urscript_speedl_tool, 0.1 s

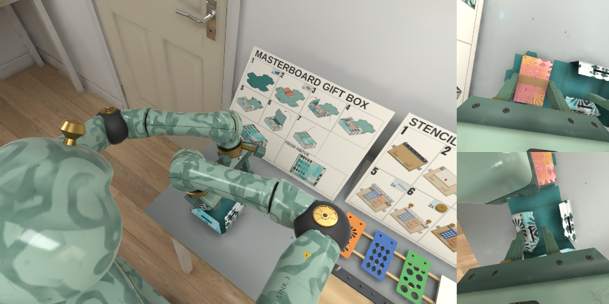R -6 716 334, 24 96 11, 77 -12 -62, 35. L 80 730 413, 29 93 -21, -59 0 -81, 57. Base. Camera 748, 5 82 58, 100 -6 0

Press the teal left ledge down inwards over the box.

speedl(in_tool([0.022, -0.057, -0.079, 0.26, -0.06, 0.00]), a=5) # right
rq_move(184) # right
speedl(in_tool([0.000, 0.000, 0.000, 0.00, 0.00, 0.00]), a=5) # left
rq_move(151) # left
set_base([0.000, 0.000, 0.00])
